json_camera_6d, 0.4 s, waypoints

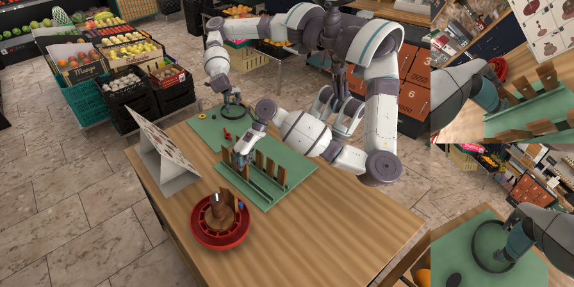R 106 -220 1529, 11 72 69, 65 -58 50, 43, tips 21 14 154, 21 101 155, 8 54 93. L 124 89 1100, 10 78 62, 72 -49 49, 12, tips 22 -35 153, 23 -81 155, 8 -55 92. Base. Camera 1806, -10 -72 -68
{"right": {"position": [0.106, -0.220, 1.529], "rotation": [-0.756, -0.391, 0.525, 0.645, -0.578, 0.500], "gripper": 0.043, "thumb": [0.021, 0.014, 0.154], "index": [0.021, 0.101, 0.155], "middle": [0.008, 0.054, 0.093]}, "left": {"position": [0.124, 0.089, 1.100], "rotation": [-0.684, -0.398, 0.611, 0.722, -0.486, 0.492], "gripper": 0.012, "thumb": [0.022, -0.035, 0.153], "index": [0.023, -0.081, 0.155], "middle": [0.008, -0.055, 0.092]}, "base": [0.000, 0.000, 0.000]}

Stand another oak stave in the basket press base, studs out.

{"right": {"position": [0.106, -0.221, 1.529], "rotation": [-0.756, -0.391, 0.525, 0.645, -0.578, 0.500], "gripper": 0.043, "thumb": [0.021, 0.014, 0.154], "index": [0.022, 0.101, 0.155], "middle": [0.008, 0.054, 0.093]}, "left": {"position": [0.124, 0.089, 1.099], "rotation": [-0.683, -0.400, 0.611, 0.724, -0.484, 0.492], "gripper": 0.001, "thumb": [0.022, -0.043, 0.153], "index": [0.025, -0.071, 0.155], "middle": [0.009, -0.054, 0.092]}, "base": [0.000, 0.000, 0.000]}
